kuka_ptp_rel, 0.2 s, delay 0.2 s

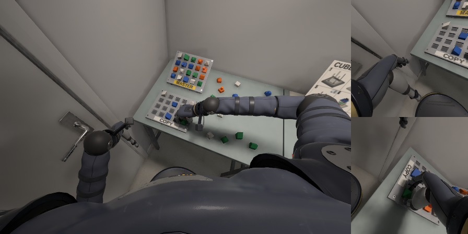R joints 52 51 -90 113 47 -36 14, 415 -107 27, 0 1 -100, 53 85 1, 27, tips 15 25 124, 24 67 125, 6 67 125, -10 43 56, -22 42 51. L joints -14 13 -14 140 1 -92 49, 355 154 93, -5 -32 -94, -91 -37 17, 96, tips 15 12 123, 21 -106 124, 4 -106 125, -13 -107 122, -28 -104 102. Torso joints 740. Base. Camera 114 -11 653, 47 -8 -88, -17 -99 0

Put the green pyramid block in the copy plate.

R: GRIP(33.2)
R: SET_thumb({thumb_x 0.0, thumb_y -0.9, thumb_z 0.0})
